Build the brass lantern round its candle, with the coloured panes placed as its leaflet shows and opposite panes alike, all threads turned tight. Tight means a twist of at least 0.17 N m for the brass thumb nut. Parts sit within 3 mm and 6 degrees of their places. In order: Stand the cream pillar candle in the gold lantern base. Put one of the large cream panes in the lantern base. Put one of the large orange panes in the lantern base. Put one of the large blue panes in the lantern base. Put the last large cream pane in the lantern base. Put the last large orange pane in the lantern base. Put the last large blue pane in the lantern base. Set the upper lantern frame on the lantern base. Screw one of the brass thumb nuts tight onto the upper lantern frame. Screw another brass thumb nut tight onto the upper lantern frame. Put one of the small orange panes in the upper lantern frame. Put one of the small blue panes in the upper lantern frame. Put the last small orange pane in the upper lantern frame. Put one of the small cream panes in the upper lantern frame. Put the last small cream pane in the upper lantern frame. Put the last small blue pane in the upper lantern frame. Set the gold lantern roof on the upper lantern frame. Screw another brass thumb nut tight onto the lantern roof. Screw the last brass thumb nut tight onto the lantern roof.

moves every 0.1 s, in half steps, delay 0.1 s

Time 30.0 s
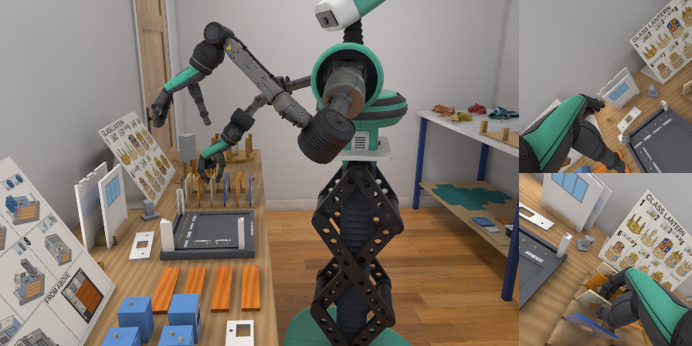C517 R464609577500600500400500504017t515531624i523563626m507563626r490540566l479539560e518546657 L458546501500600500600500493096t515512623i521394624m504394625r487393622l472396602e541551471

hold
Rt500502501i500496500m500497500
Rt500504501i500494500m500494500
Rt500505500i500494500
R502498501t500507500i500493500m500494500
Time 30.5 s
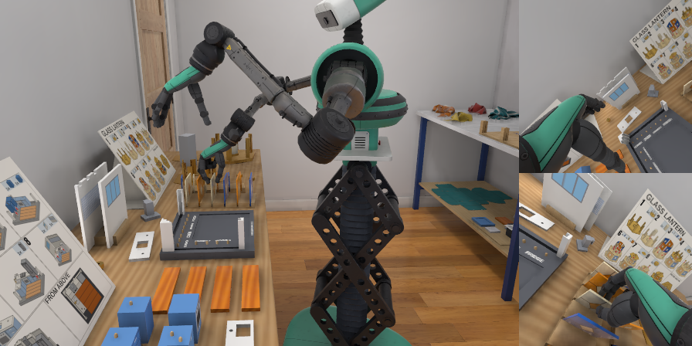C517 R464610577500600500400500504013t515532625i524560626m507561626r490540566l479539560e518546657 L458546501500600500600500493096t515512623i521394624m504394625r487393622l472396602e541551471

Rt500506500i500493500m500494500
Rt500505500m500494500
R500496500t500502499i500497499m500499499
R500484500t501510496i499494497m499497497r500500499l500500499
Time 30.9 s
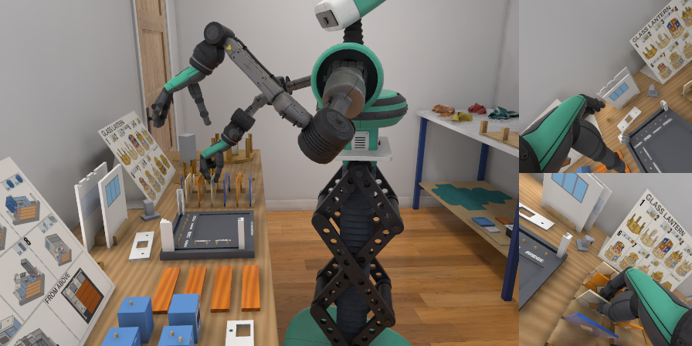C517 R465609577499600500400499504001t515537625i524554627m507554626r490540566l479539560e518546657 L458546501500600500600500493096t515512623i521394624m504394625r487393622l472396602e541551471

R500468500t502518493i498492496m499494496r500500497l500500497
R500450500t502522491i497489496m499491496l501500497
R500436500i497489496r500500497
R500424500r500500497l501501497e494462505
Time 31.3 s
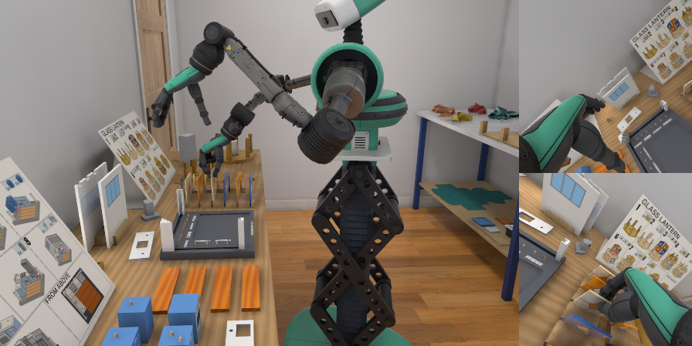C517 R464603577499600500400499504000t515539624i524553626m506554625r490540564l479539557e518544658 L458546501500600500600500493096t515512623i521394624m504394625r487393622l472396602e541551471

R502418501m499491495e494456505
R500430500r500500497
R500452500r500500497l500500498
R500474500
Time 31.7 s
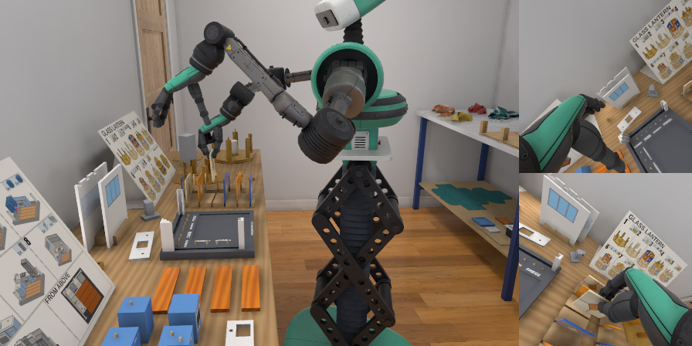C517 R464587577499600500400499504000t515539624i524552626m506553625r490540561l479540555e517536659 L458546501500600500600500493096t515512623i521394624m504394625r487393622l472396602e541551471

Rt503520492r500501497l500500498
hold
hold
Rr499498501l500501499
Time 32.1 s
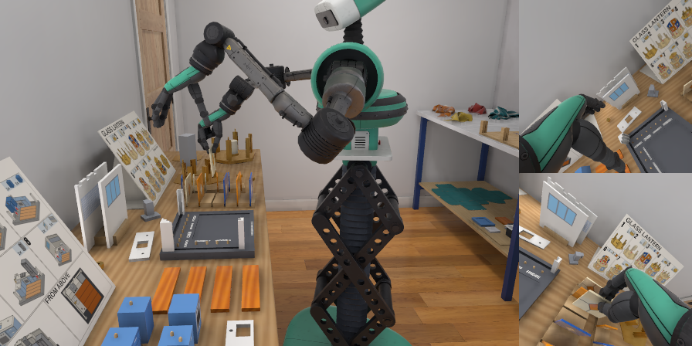C517 R464584577500600500400500504000t515539624i524552626m506553625r490540558l479541552e516535659 L458546501500600500600500493096t515512623i521394624m504394625r487393622l472396602e541551471

hold
hold
Rr500499501
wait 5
R502478501
R500456507500502500500
R498440533500508500500
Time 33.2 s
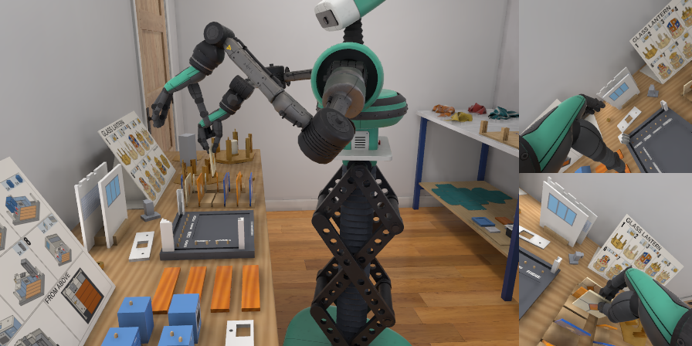C517 R465583577500600500400500504000t515539624i524552626m506553625r490538559l478541552e516534659 L458546501500600500600500493096t515512623i521394624m504394625r487393622l472396602e541551471

R496438562500512500500
R498456593500518500500e518478566
R498478616500522500500e529486584
R498492626500524500500e537496588
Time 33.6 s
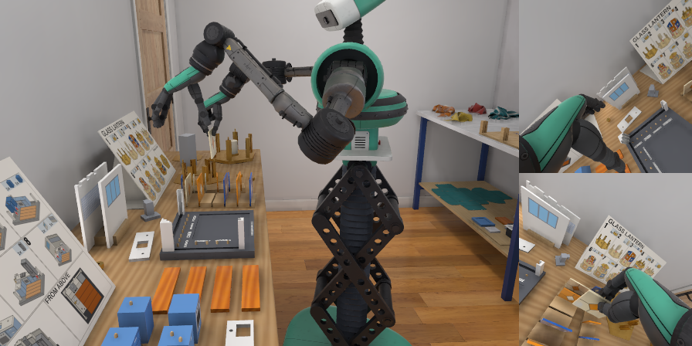C517 R464571590499600500401499513000t515539624i524552626m506553625r490538559l478541552e519529668 L458546501500600500600500493096t515512623i521394624m504394625r487393622l472396602e541551471

R498496626502526501500e540500580
R498498626502526501500e545502576
R498498626502526501500e551500573
R497496625502526501500e553498567
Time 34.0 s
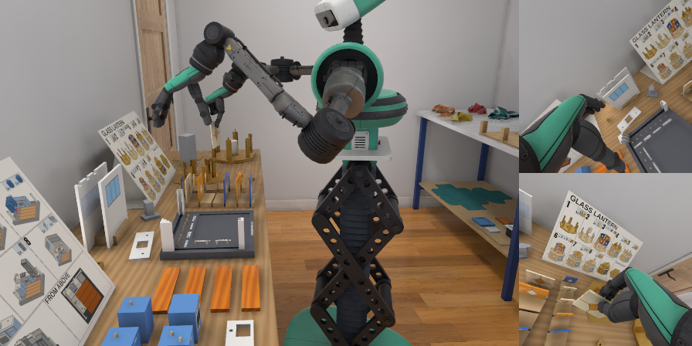C517 R463570617498600500405498531000t515539624i524552626m506553625r490538559l478541552e528529686 L458546501500600500600500493096t515512623i521394624m504394625r487393622l472396602e541551471

R497496625502524501500e555496561
R497498625500524500500e555500553
R497496625502526501500e554498548
R497496625502526501500e553496542
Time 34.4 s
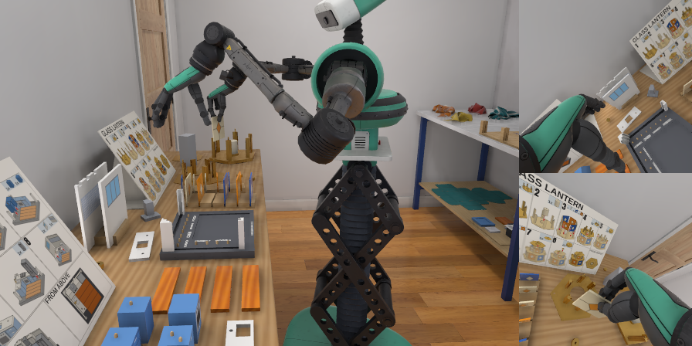C517 R463570644497600501412497548000t515539624i524552626m506553625r490538559l478541552e540529699 L458546501500600500600500493096t515512623i521394624m504394625r487393622l472396602e541551471

R498498623502524501500e552500537
R497494625502524501500e549498531
R498496626502526501500e545498526
R497498625502526501500e537500520
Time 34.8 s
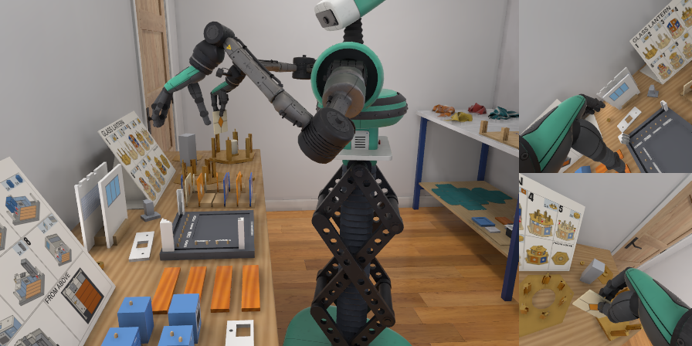C517 R462569671496600502423496564000t515539624i524552626m506553625r490538559l478541552e551528708 L458546501500600500600500493096t515512623i521394624m504394625r487393622l472396602e541551471

R495496624502524501500e531496516
R497498625502524501500e528498513
R497498625502526501500e523500510
R498498623503526502500e515498506
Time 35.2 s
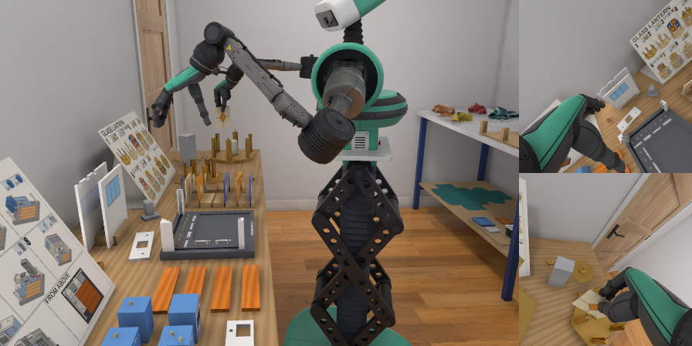C517 R461569699496600503436495577000t515539624i524552626m506553625r490538559l478541552e559528711 L458546501500600500600500493096t515512623i521394624m504394625r487393622l472396602e541551471

R498498623503526502500
R497500625502524501500
R496504619502524501500
R497524598504520501500
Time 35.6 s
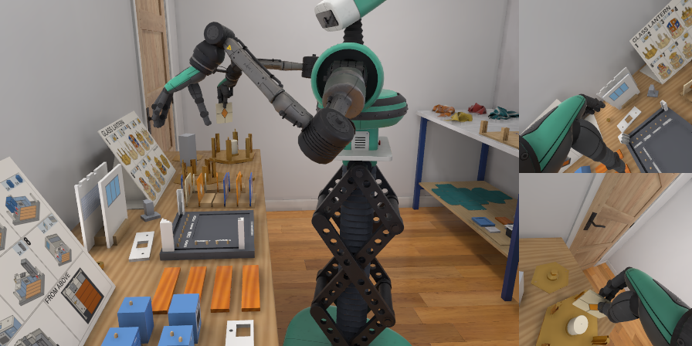C517 R461569726497600505452494587000t515539624i524552626m506553625r490538559l478541552e560528712 L458546501500600500600500493096t515512623i521394624m504394625r487393622l472396602e541551471

R496544572504514501500
R498548539502508501500
R499542512
R500524500
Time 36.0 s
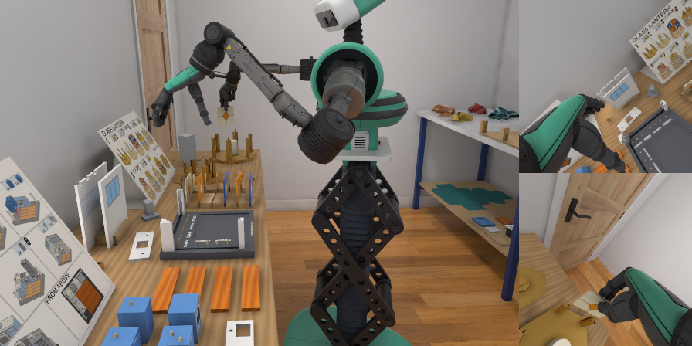C517 R461576742497600506462493592000t515539624i524552626m506553625r490538559l478541552e558531711 L458546501500600500600500493096t515512623i521394624m504394625r487393622l472396602e541551471

hold
hold
hold
hold
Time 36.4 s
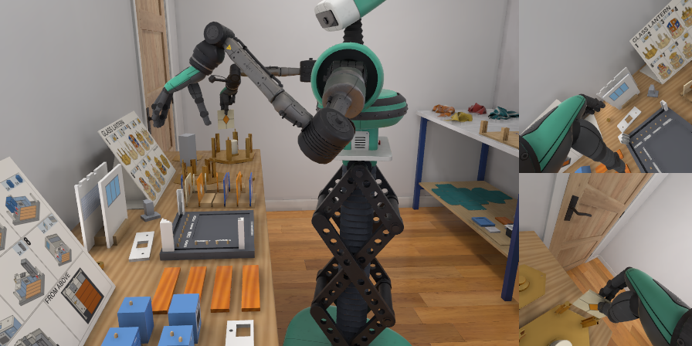C517 R461580743497600506462493592000t515539624i524552626m506553625r490538559l478541552e558532711 L458546501500600500600500493096t515512623i521394624m504394625r487393622l472396602e541551471

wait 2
R498502499
R498506499
R498508499
R499508502
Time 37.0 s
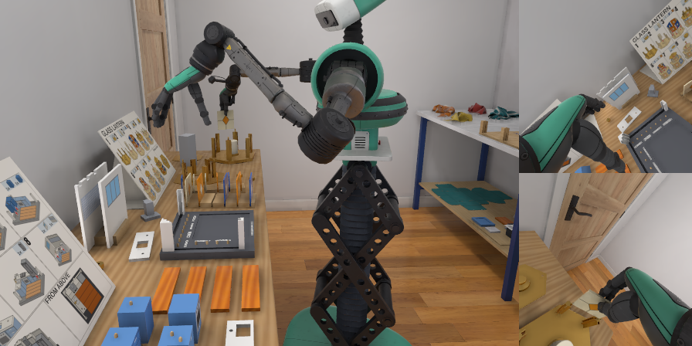C517 R460581742497600506462493592000t515539624i524552626m506553625r490538559l478541552e558532711 L458546501500600500600500493096t515512623i521394624m504394625r487393622l472396602e541551471

R499510502
R499510502
R500508500
R500508500e500496500
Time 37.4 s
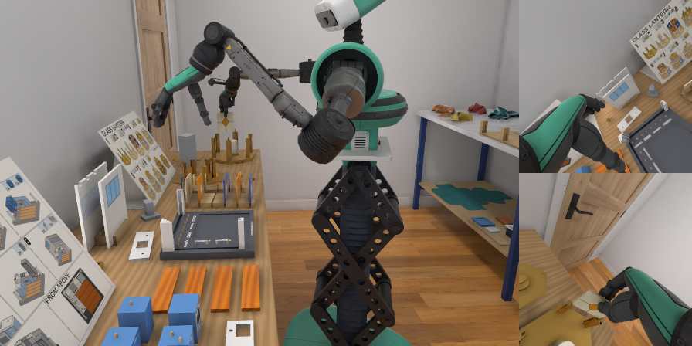C517 R460583743497600506462493592000t515539624i524552626m506553625r490538559l478541552e557533710 L458546501500600500600500493096t515512623i521394624m504394625r487393622l472396602e541551471

R500508500
R500508500
R500510500
R500510500
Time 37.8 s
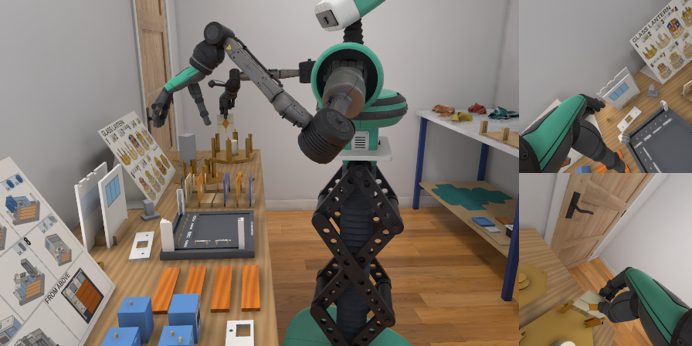C517 R460585743497600506462493592000t515539624i524552626m506553625r490538559l478541552e557533710 L458546501500600500600500493096t515512623i521394624m504394625r487393622l472396602e541551471

R500510500
R501510498
R501506498
R500502500
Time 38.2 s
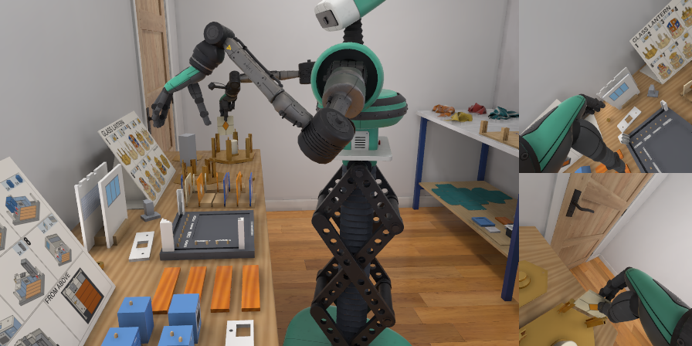C517 R460587742497600506462493592000t515539624i524552626m506553625r490538559l478541552e557534710 L458546501500600500600500493096t515512623i521394624m504394625r487393622l472396602e541551471

hold
hold
R500516500
R500534500
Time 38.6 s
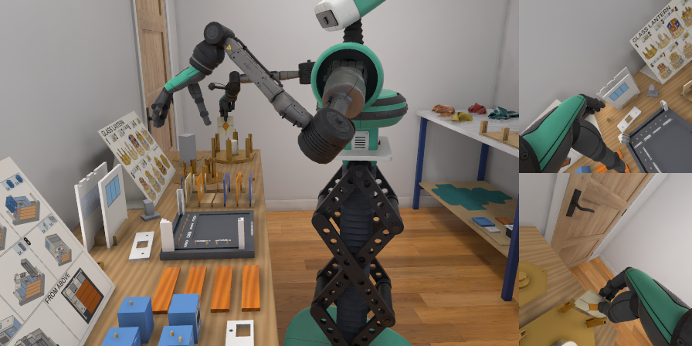C517 R460588743497600506462493592000t515539624i524552626m506553625r490538559l478541552e557534710 L458546501500600500600500493096t515512623i521394624m504394625r487393622l472396602e541551471

R500548500
R500554500
R501558498
R501552498
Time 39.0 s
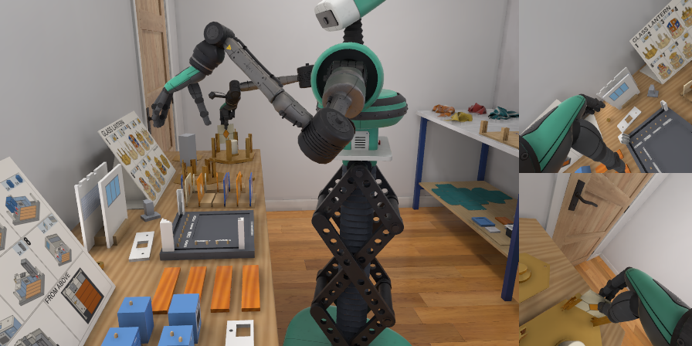C517 R460599743497600506462493592000t515539624i524552626m506553625r490538559l478541552e556537709 L458546501500600500600500493096t515512623i521394624m504394625r487393622l472396602e541551471

R500542500
R500530500
R500514500
hold
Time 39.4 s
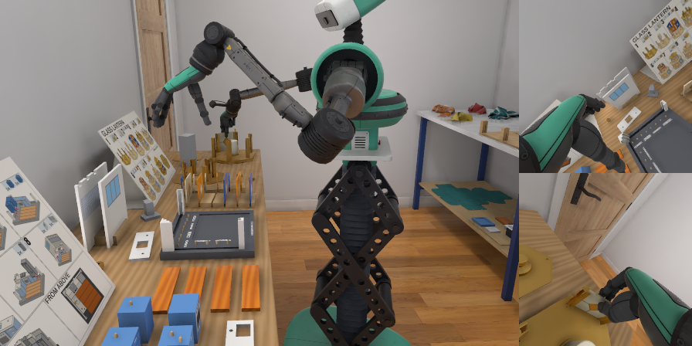C517 R460607743497600506462493592000t515539624i524552626m506553625r490538559l478541552e555541708 L458546501500600500600500493096t515512623i521394624m504394625r487393622l472396602e541551471

hold
Rt502515495i498492497m500493497
R500500500t501505498i499497499m500498499
Rt500499500i500501500m500501500
Rt500499500
Rt500499500i500502500m500502500
Rt500498500i500503500m500502500
Rt500495500i500508500m500506500r500500501l500500501
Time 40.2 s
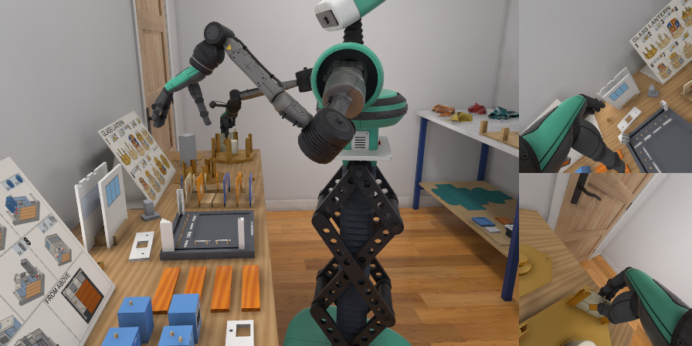C517 R460607743497600506462493592003t515537625i524554626m506555625r490538559l478541552e555541708 L458546501500600500600500493096t515512623i521394624m504394625r487393622l472396602e541551471

Rt500493500i500510500m500507500r500500502l500500503
Rt500496500i499506500r500501505l500499503
Rr500501504l501498506
hold
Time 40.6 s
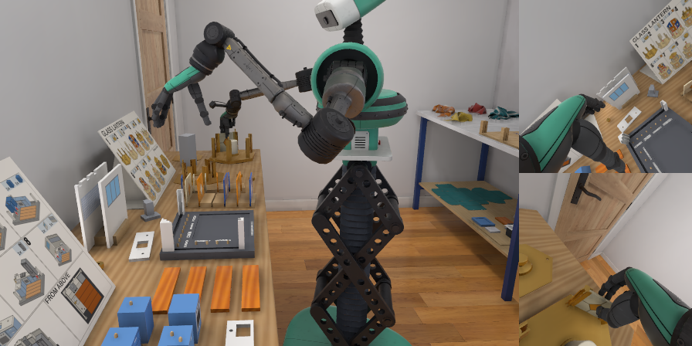C517 R460607743497600506462493592017t515531625i524563626m506562625r490538562l478540554e555541708 L458546501500600500600500493096t515512623i521394624m504394625r487393622l472396602e541551471

Ri500500499r500501502l500499504
Rl500500502
hold
Rr500501501
Rr500501501
hold
R500496500
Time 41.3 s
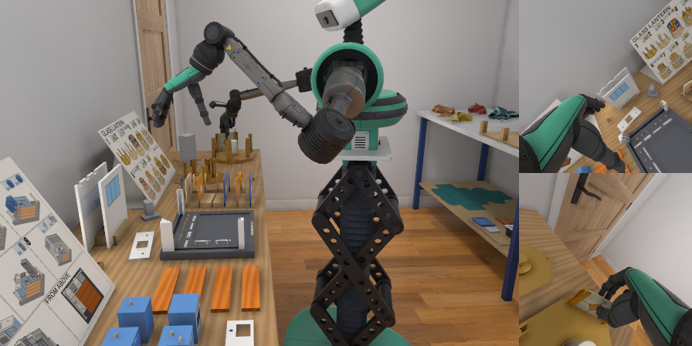C517 R460607743497600506462493592017t515531625i524563625m506563625r490540565l479539560e555541708 L458546501500600500600500493096t515512623i521394624m504394625r487393622l472396602e541551471

R500482500e500486503
R500464500
R500450500
R501442498
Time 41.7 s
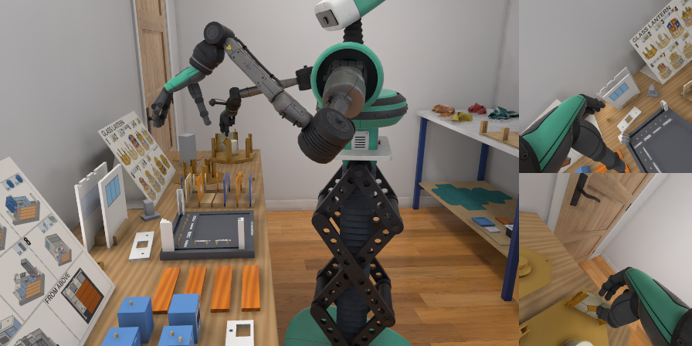C517 R460604743497600506462493592017t515531625i524563625m506563625r490540566l479539560e555539708 L458546501500600500600500493096t515512623i521394624m504394625r487393622l472396602e541551471

R500424490500498500500
R501414476500496500500
R499434437498488499500
R498466399498480499500e510484507
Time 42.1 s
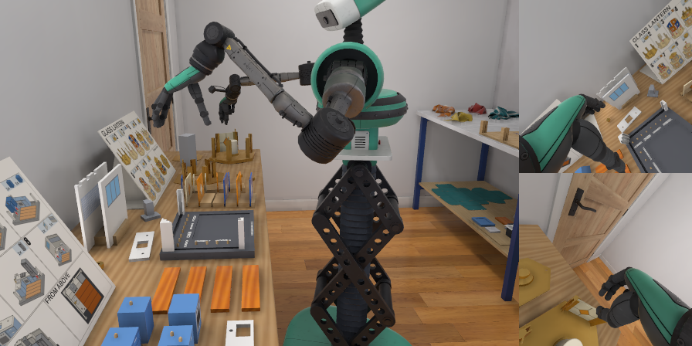C517 R460588740496600507461492592017t515531625i524563625m506563625r490540566l479539560e558534710 L458546501500600500600500493096t515512623i521394624m504394625r487393622l472396602e541551471

R497488380500476497500
R495498376500476497500
R494500378498476499500
R495502376497474498500
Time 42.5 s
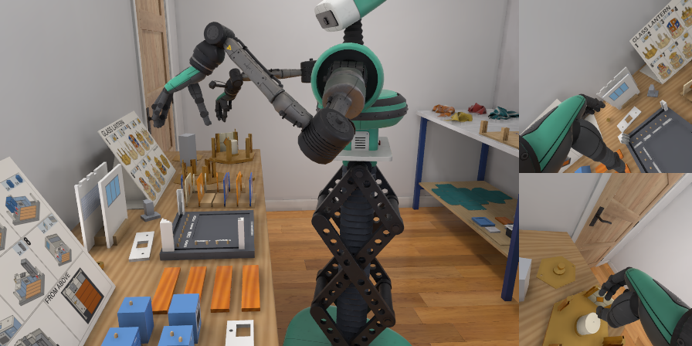C517 R459583716496600506447493584017t515531625i524563625m506563625r490540566l479539560e559533711 L458546501500600500600500493096t515512623i521394624m504394625r487393622l472396602e541551470

R498502376497474498500e478502489
R497502378498476499500e469498484
R497502378498476499500
R497504378497476498500
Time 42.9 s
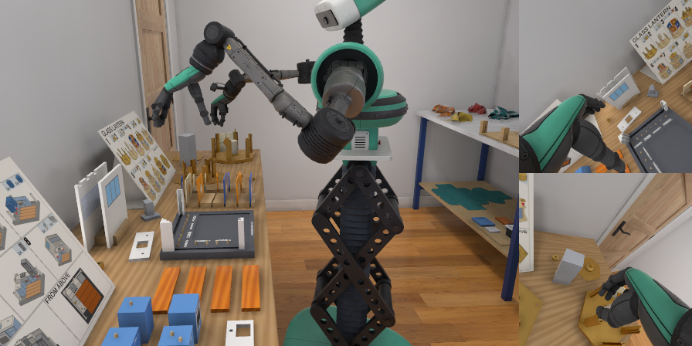C517 R458584690496600504432494573017t515531625i524563625m506563625r490540566l479539560e554533709 L458546501500600500600500493096t515512623i521394624m504394625r487393622l472396602e541551471

R495502379497476498500
R495502379498476499500e454502468
R497502378498476499500e452498464
R497500378498474499500
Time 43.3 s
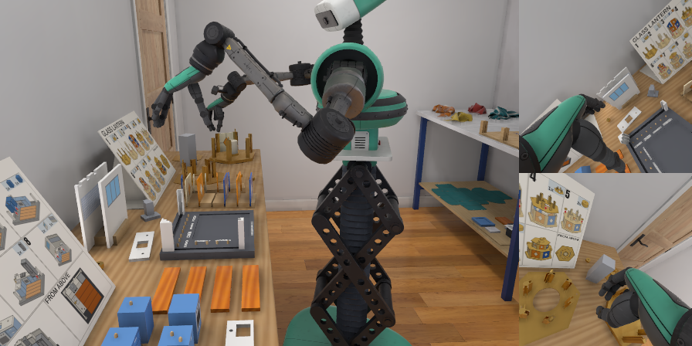C517 R457585663497600502420496560017t515531625i524563625m506563625r490540566l479539560e545534703 L458546501500600500600500493096t515512623i521394624m504394625r487393622l472396602e541551471

R497502378500474497500
R495502379500476497500
R495502379498476499500e450504443
R495502379498476499500e453500440
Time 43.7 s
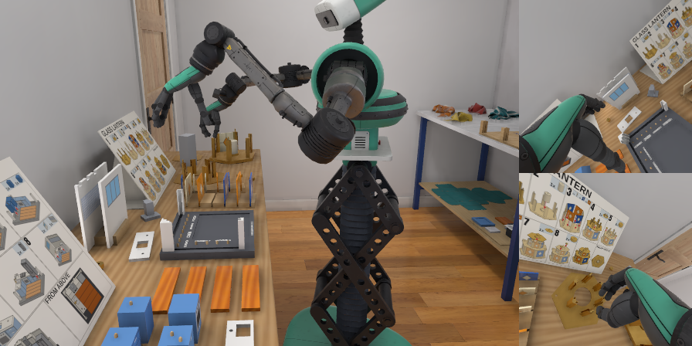C517 R456585637498600502410497544017t515531625i524563625m506563625r490540566l479539560e534536693 L458546501500600500600500493096t515512623i521394624m504394625r487393622l472396602e541551471

R497502378498476499500e455502434
R497500378498476499500e458504429
R497500378498476499500e462502424
R495502379498476499500e467502420
